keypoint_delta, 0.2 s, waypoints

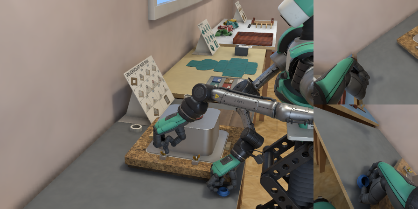R 232 746 1080, 0 100 0, -98 0 -20, 20, tips 17 22 106, 17 70 107, 6 44 74, -10 40 65, -21 39 59. L 31 510 949, -1 100 0, 98 1 -21, 0, tips 22 -44 81, 17 -48 125, 6 -43 75, -10 -40 66, -22 -38 60. Base. Camera 1513, 0 36 93, 100 0 0

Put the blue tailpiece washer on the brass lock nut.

R500498500485501497514501503t499502499i501495498m500500498r500500497l501500497 L500500500t500500500i500500500m500500500r500500500l499500501 B500500500
